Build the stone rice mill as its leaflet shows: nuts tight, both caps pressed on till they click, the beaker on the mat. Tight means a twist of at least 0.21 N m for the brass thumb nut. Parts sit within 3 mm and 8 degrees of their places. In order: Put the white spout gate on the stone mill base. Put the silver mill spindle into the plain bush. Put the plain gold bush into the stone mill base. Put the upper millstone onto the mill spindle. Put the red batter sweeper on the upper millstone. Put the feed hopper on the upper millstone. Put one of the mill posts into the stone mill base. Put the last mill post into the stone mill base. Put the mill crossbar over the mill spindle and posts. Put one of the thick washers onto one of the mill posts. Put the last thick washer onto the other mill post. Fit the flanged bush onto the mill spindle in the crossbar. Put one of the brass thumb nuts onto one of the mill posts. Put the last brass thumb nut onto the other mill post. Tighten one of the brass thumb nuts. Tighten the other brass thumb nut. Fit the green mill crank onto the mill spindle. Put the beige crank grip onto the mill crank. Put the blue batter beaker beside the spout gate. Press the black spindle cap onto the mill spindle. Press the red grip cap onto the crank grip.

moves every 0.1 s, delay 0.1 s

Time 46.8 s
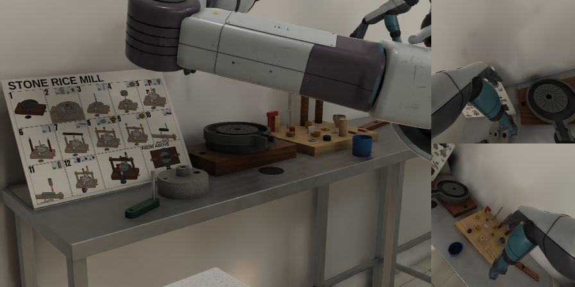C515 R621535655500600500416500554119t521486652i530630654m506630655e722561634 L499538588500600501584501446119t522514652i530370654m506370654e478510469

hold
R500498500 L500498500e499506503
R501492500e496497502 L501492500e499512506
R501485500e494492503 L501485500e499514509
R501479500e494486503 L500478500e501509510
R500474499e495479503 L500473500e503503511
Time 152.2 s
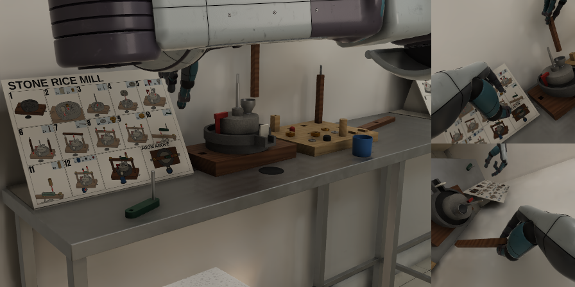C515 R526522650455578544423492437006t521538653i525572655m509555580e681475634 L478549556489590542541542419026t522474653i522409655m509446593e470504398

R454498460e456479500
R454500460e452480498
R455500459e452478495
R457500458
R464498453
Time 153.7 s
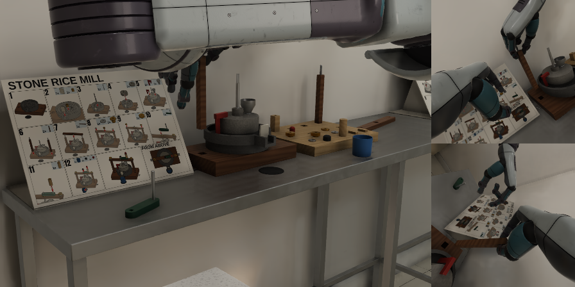C515 R490537593455578545423492437006t521538653i525572655m509555580e635467631 L478549555489590542541542419026t522474653i522409655m509446593e470504398

R501523500
R501515500
R500509500
R500505500
R500503500
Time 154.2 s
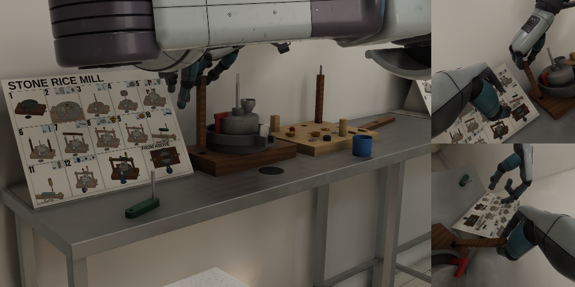C515 R490547593455578545423492437006t522538653i525572655m509556579e634477633 L478549555489590542541542419026t522474653i522409655m509446593e470504398

R500502500
hold
hold
R500500500
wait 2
R500501500500501500500
R501503500501502499500
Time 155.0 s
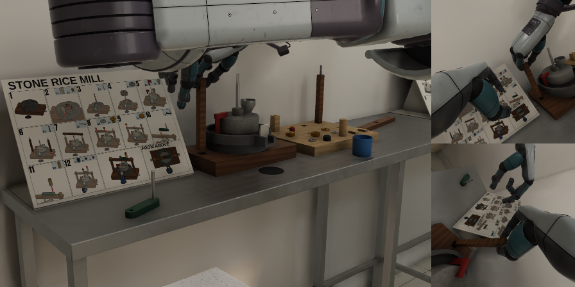C515 R490549593455578545423492437006t522538653i525572655m509556579e634478634 L478549555489590542541542419026t522474653i522409655m509446593e470504398

R502505500502503499500
R501506500
R500506500
R500505500
R500503500
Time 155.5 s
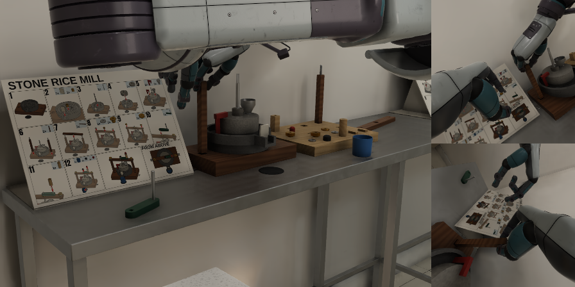C515 R491551593457577547421493439006t522538653i525572655m509556579e633480634 L478549555489590542541542419026t522474653i522409655m509446593e470504398

R500503500
R500504500
R500506500
R500506500
R500506500
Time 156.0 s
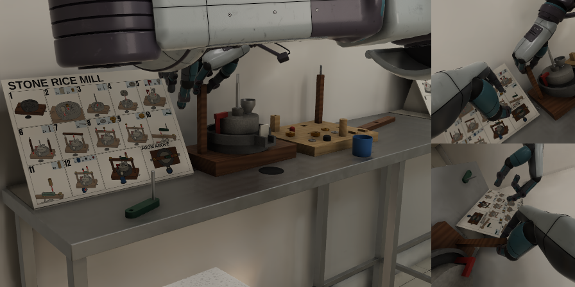C515 R491553593457577547421493439006t522538653i525572655m509556579e633482634 L478549555489590542541542419026t522474653i522409655m509446593e470504398

R500506499
R500506500
R500506500e499502500
R500506500e499502500
R500506500e499503500
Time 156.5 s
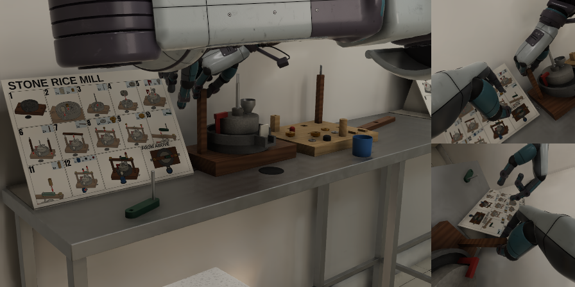C515 R491556593457577547421493439006t522538653i525572655m509556579e632484634 L478549555489590542541542419026t522474653i522409655m509446593e470504398

R500506500
R500506500
R500507499
R500506500
R500505500
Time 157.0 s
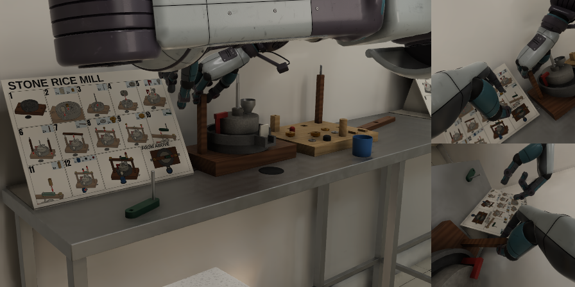C515 R491559593457577547421493439006t522538653i525572655m509556579e632486634 L478549555489590542541542419026t522474653i522409655m509446593e470503398

R500504500
hold
R500500500
hold
hold
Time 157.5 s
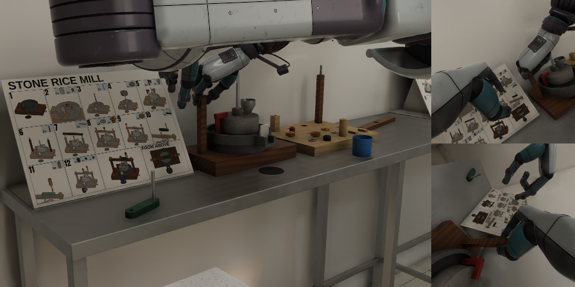C515 R491560593457577547421493439006t521538653i525572655m509556579e632487634 L478549555489590542541542419026t522474653i522409655m509446593e470503398

hold
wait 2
Rt502512497i501489497
R501500500t501503499i500497499
Rt500499500i500501500
hold
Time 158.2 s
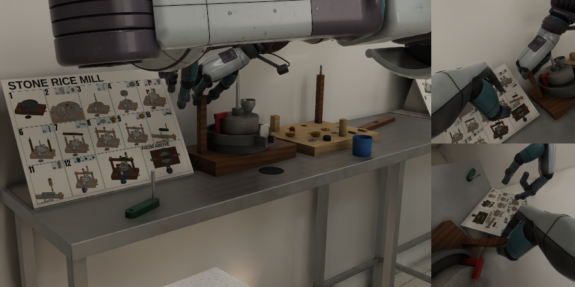C515 R491560593457577547421493439007t522538653i524573655m509556579e632487634 L478549555489590542541542419026t522474653i522409655m509446593e470503398

Rt500499500
Ri500501500
Rt501497500i500503500
Rt501493500i499510499m500500502
Rt500490500i498513499m500498508
Ri498511500m500499507
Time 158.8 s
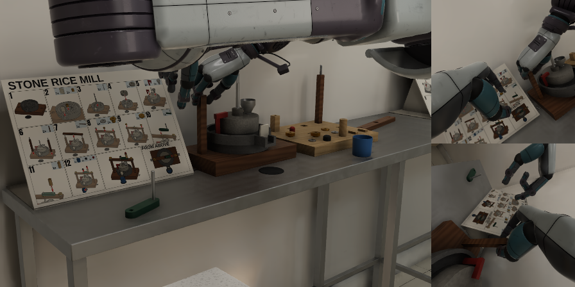C515 R491560593457577547421493439013t522533653i524577655m509556579e632487634 L478549555489590542541542419026t522474653i522409655m509446593e470503398

Rt500497500m500500507
R504497495t500501500m500500507
R510492488
R518489485m500499504
R525489489m499500502
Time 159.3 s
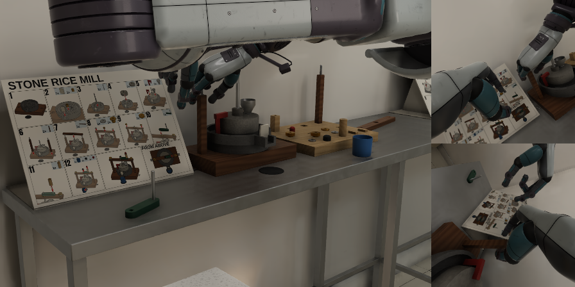C515 R493559591457577547421493439024t522527653i522588655m509555591e633487635 L478549556489590542541542419026t522474653i522409655m509446593e470503398

R534492500
R542496512e545493506
R548499522499500500500e555495505
R551500528e562494503
R551501532e562492499
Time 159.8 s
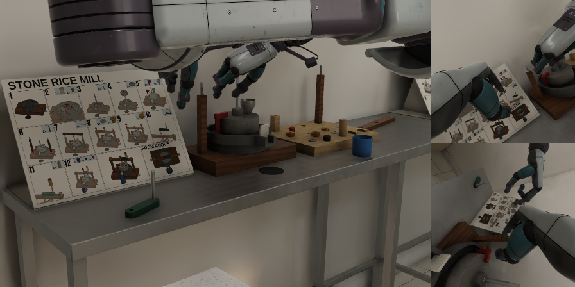C515 R510555592457577547421493439023t522528653i522589655m508555592e651485637 L478549555489590542541542419026t522474653i522409655m509446593e470503398

R548499535
R544499538500499500500
R542503541
R539500545e548481488 Le499500500
R537500547e541474486
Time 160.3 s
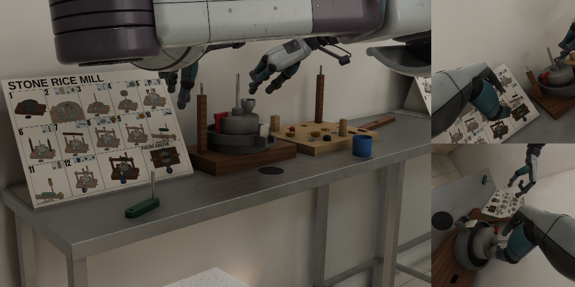C515 R531555608456577546422492439023t522528653i522589655m508555592e681482635 L478549555489590542541542419026t522474653i522409655m509446593e470503398

R535499547e537478486
R533498547e534489487 Le500501499
R532501546499500499500e535506489
R532501545e537524490
R532499545e538535490
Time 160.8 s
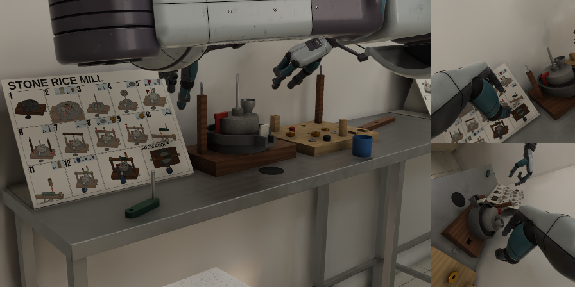C515 R551555633456577546422492438023t522528653i522589655m508555592e701476629 L478549555489590542541542419026t522474653i522409655m509446593e470503398

R534500546e534532489
R535500548500499500500e529524489
R535499548e524518488
R535500548e520514490
R534501548
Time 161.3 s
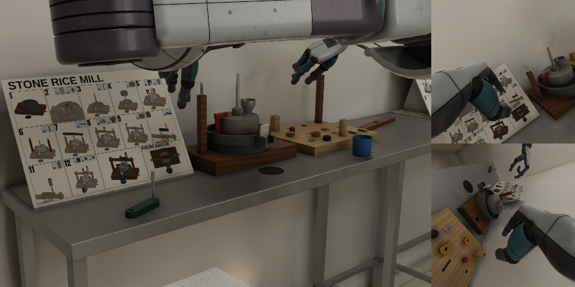C515 R567554656455577545422491438023t522528653i522589655m508555592e717490623 L478549555489590542541542419026t522474653i522409655m509446593e470503398

R534500548
R534500547
R534500547e505504497
R534500547500500500500e502502499
R532500545e500502500
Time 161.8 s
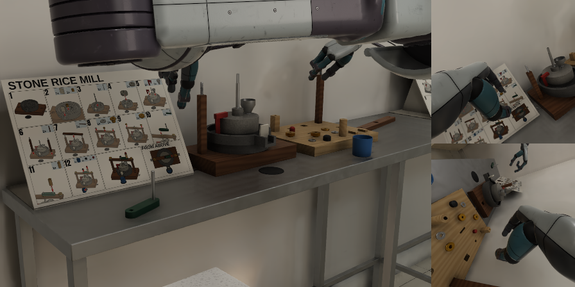C515 R584555680455577545423491437023t522528653i522589655m508555592e723495620 L478549555489590542541542419026t522474653i522409655m509446593e470503398

R527502538e497504502
R518501532500500499500
R506505525
R496509520
R490508515
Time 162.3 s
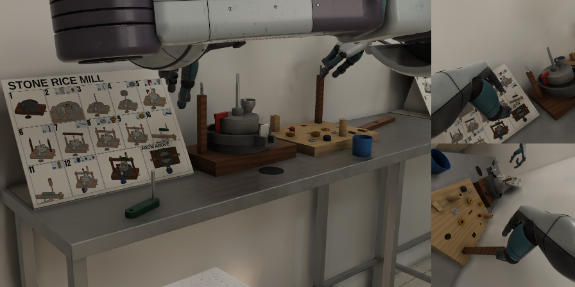C515 R595555698454578544423491437023t522528653i522589655m508555592e721496621 L478549555489590542541542419026t522474653i522409655m509446593e470502398

R491506512
R494504507
R497502503
R499501502
hold
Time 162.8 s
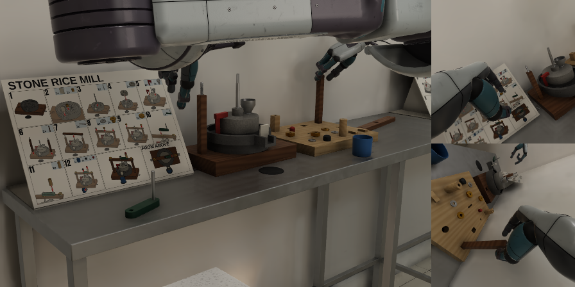C515 R591558704455578544423491437023t522528653i522589655m508555592e716498624 L478549556489590542541542419026t522474653i522409655m509446593e470502398

hold
hold
hold
R497501503500499500500t500503500i500497500
R495503506t500505500i501495500
R494504506500499500500e491499505
